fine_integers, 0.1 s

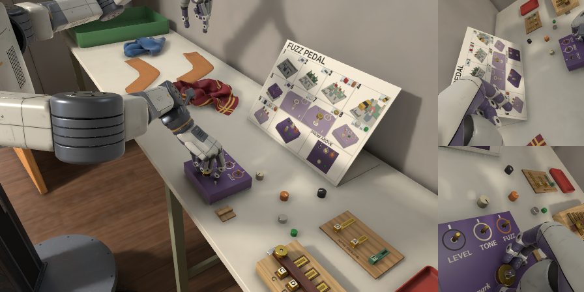R 580 -100 56, 0 0 -100, 87 -50 0, 28, tips 14 25 124, 24 68 125, 6 68 125, -10 41 59, -21 40 54. L 583 270 323, 0 0 -100, -70 71 0, 38, tips 15 -11 124, 15 -83 126, 7 -44 74, -10 -40 66, -21 -39 60. Base. Camera 521 -760 627, 11 80 -60, 99 -12 1
57953,-10018,5593,27153,15746,-72,2751,1449,2520,12437,2374,6789,12540,647,6754,12529,-957,4142,5893,-2139,3965,5389,58266,26983,32274,-11935,29036,-14,3774,1488,-1064,12423,1478,-8311,12554,659,-4364,7375,-964,-4024,6572,-2121,-3889,5968,0,0,0

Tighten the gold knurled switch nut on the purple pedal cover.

57955,-10005,5693,22580,21888,23,2717,1447,2607,12437,2373,6810,12538,646,6761,12526,-957,4088,6360,-2087,3974,5736,58243,26995,32304,-11938,29033,-2,3766,1496,-1123,12477,1465,-8338,12517,661,-4365,7385,-965,-4023,6574,-2068,-3896,5898,5,3,-1
